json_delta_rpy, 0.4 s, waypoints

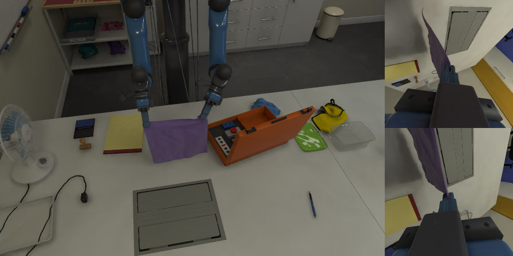R 598 -221 306, 52 0 -85, 85 0 52, 2. L 592 41 305, 45 -49 -74, 85 1 52, 2. Base. Camera 1444 -150 1182, -67 11 -74, 17 99 0

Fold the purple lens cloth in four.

{"right": {"position": {"x": -30.0, "y": 2.2, "z": -25.9}, "rotation": {"roll": -0.1, "pitch": -0.5, "yaw": -0.2}, "grip": 0.03}, "left": {"position": {"x": -26.3, "y": 3.8, "z": -32.6}, "rotation": {"roll": 0.0, "pitch": -0.7, "yaw": 0.0}, "grip": 0.01}}
